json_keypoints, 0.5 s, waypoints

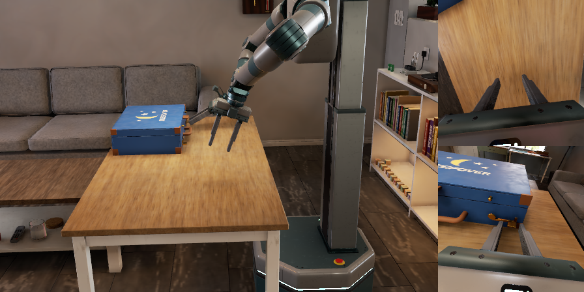R 572 -335 40, 87 0 -50, 0 -100 0, 43. L 433 364 136, 34 0 -94, -94 0 -34, 60. Base. Camera 440 2065 701, 0 -95 -32, -100 1 -2
{"right": {"points": [468.2, -335.9, 100.0, 572.0, -304.1, 40.0, 572.2, -366.9, 40.0]}, "left": {"points": [392.0, 363.5, 249.1, 395.6, 363.7, 122.6, 470.8, 364.0, 150.1]}, "base": [0.0, 0.0, 0.000]}

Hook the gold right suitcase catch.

{"right": {"points": [473.2, -335.7, 97.1, 576.9, -305.8, 37.0, 577.2, -364.6, 37.0]}, "left": {"points": [392.0, 363.7, 248.9, 395.6, 363.8, 122.5, 470.8, 364.1, 150.0]}, "base": [-0.1, 0.2, 0.000]}
